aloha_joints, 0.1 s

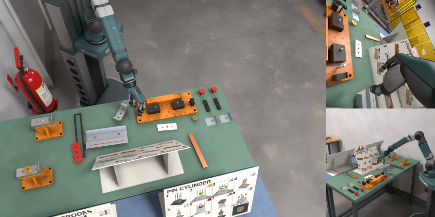R joints 38 21 106 11 -28, 522 -366 163, -7 -30 -95, 96 -27 2, 31, tips 15 15 125, 15 79 125, 6 44 74. Torso joints 612. Base. Camera 841 -922 1259, -15 49 -86, 91 41 7
[0.665, 0.368, 1.851, 0.199, -0.492, 0.33, 0.015, 0.015, 0.125, 0.015, 0.079, 0.125, 0.006, 0.044, 0.074, 0.612, 0.000, 0.000, 0.000]

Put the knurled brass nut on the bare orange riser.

[0.571, 0.434, 1.746, 0.249, -0.451, 0.32, 0.015, 0.015, 0.124, 0.015, 0.079, 0.125, 0.006, 0.044, 0.074, 0.612, 0.000, 0.000, 0.000]
